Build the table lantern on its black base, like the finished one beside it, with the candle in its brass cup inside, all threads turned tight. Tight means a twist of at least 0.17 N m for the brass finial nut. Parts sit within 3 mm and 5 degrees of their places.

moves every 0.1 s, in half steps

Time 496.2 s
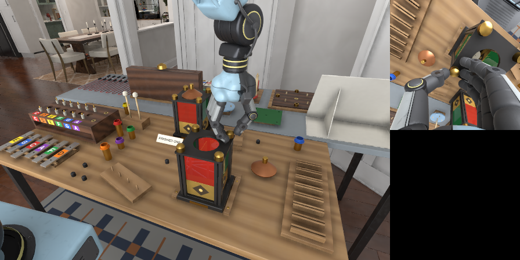C532 R522581380498600500401498489022t500476676i530519678m500521678r470521678e451440325

Rt500521491i500490496m500488496r500490497
Rt500526488i500488495m500485494r500487495
R498502500500504500500t500523489
R498504500500516500500t500521491i500495499m500482494r500494499
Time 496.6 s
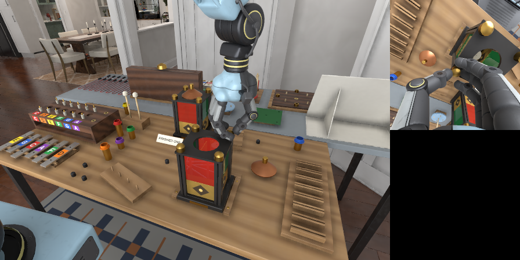C532 R523581380499600501401499490016t500483673i530508673m500523678r470509673e451440325

R496506501498534500500t500517493i500498500r500498500
R494506501498564502500t500514495i500500501m500480493r500500501
R494506501500588502500t500511496i500502501m500482494r500502501
R494506501500598502500t500509498i500503502m500484495r500504502e479500521
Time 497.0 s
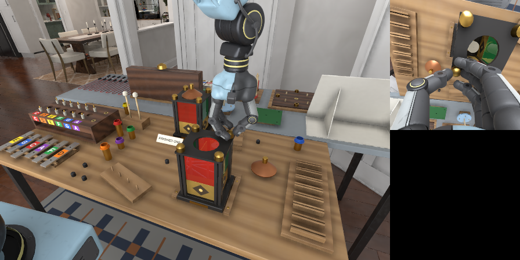C532 R523580379499600501407498536016t500483673i530507674m500523679r470508674e449440326

R496506503500600502500t500507498i500504502m500487496r500504502
R496508503500602502500t500504499i500505502r500505502
R496508503500602502500t500501500i500505501m500491497r500505501
R496508503498600502500t500498501i500506502m500494498r500506502
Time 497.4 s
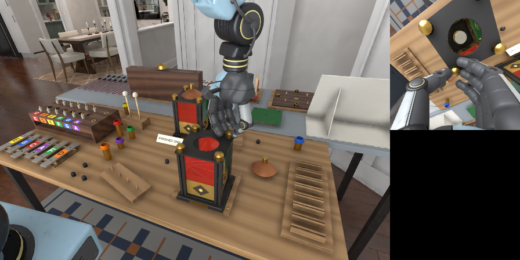C532 R523580379499600502451498587017t500481674i530513676m500521678r470514676e445440330

R498508502498600502500m500492497
R498510502500602500500m500493498e475506526
R500508500500602500500r500501500e474506528
R500508500500602500500m500495499e474508528
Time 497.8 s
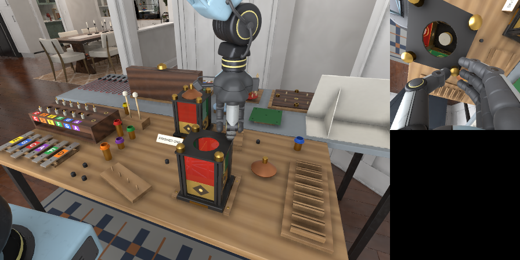C532 R523580380500600502518498598019t500478675i530516677m500520678r470517677e441442335

R500508500500602502500e476508528
R500508500500602500500t500503500e474510530
R500506500500600500500t500504499e474510532
R500506500500602500500t500505499i500499500m500494498r500499500
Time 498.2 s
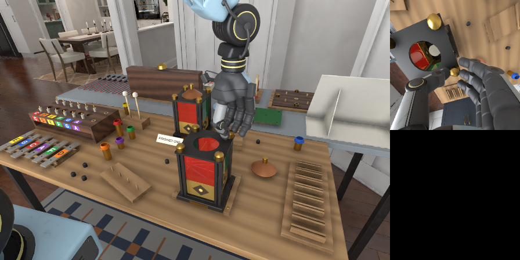C532 R523580379501600501576498565020t500477676i530516677m500520678r470517677e436444341

R500506500500604502500t500506498m500493498
R500506502500606502500t500507498
R498506502498606500500t500508497i500498499r500498499e464524547
R498506502500594500500t500509497m500492497
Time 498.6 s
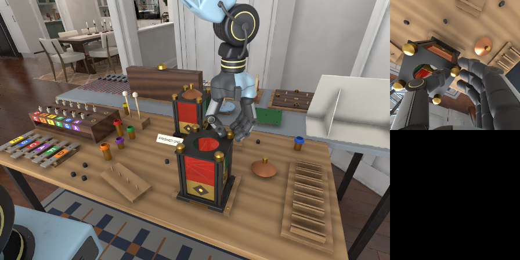C532 R522581379501600500600499499019t500478675i530515677m500521678r470516677e431447349

R501506504500558500500i500498499m500491497r500498499
R502504500m500489497
Rt500509497i500498499r500498499
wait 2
Rt500504499m500495499
R502502500t500499500i500501501m500501500r500501501
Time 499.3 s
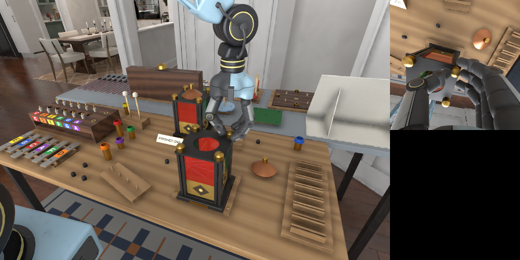C532 R522581380501600500598499482021t500478675i530513676m500522679r470514676e429449352

Ri500502501r500502501
R502500500t500499500m500501500
R502486500i500502500m500501500r500502500
R502466500t500498500i500503500m500502500r500503500
R500452500t500496500i500505500m500504500r500505500
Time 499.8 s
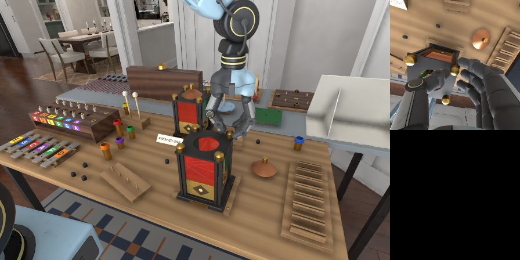C532 R523577380501600500598499482024t500476676i530515676m500523679r470516676e428448351

R498448500i500508501m500502500r500507501e481484477
R500464500i500508501r500507501
R500484500i500506501r500505501
Rr500503501
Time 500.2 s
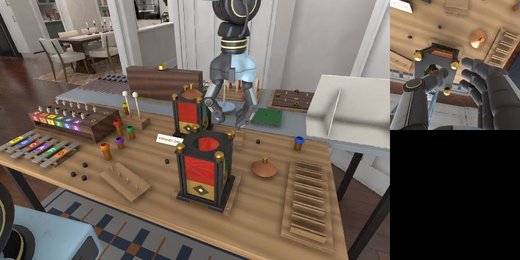C532 R522570380501600500598499482029t500473676i530523677m500526679r470523677e425445347

Rr500502501
hold
Rt500498501i500503501m500501500r500503501
Rt500487505i500520505m500513503r500517503
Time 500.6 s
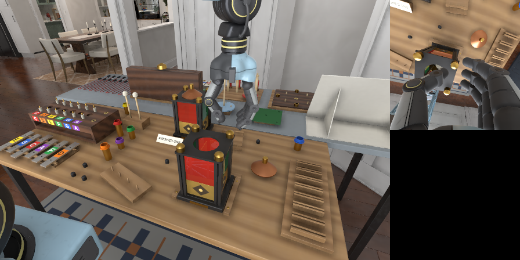C532 R523570380501600500598499482031t500472676i530527678m500526679r470527679e425445347

Rt500464507i500553503m500535505r500549504
Rt500450503i500582487m500553501r500577490
Rt500449496i500569480m500550496r500577476
Rt500466494i500537483r500549477
